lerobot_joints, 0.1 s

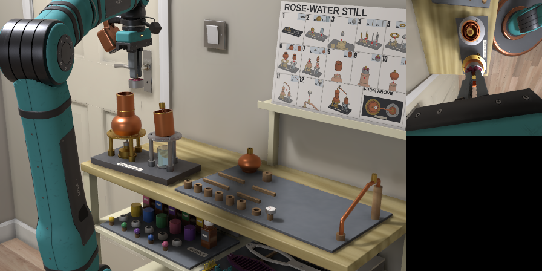R joints -40 -16 102 -1 93 -76, 393 275 279, 1 0 -100, -90 -43 -1, 10. Camera -443 -1133 598, 58 76 -29, 80 -61 0
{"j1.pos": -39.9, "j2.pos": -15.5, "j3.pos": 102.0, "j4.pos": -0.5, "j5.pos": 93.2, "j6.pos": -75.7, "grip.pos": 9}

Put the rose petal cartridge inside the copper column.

{"j1.pos": -44.5, "j2.pos": -13.4, "j3.pos": 101.0, "j4.pos": -0.1, "j5.pos": 92.0, "j6.pos": -71.0, "grip.pos": 0}
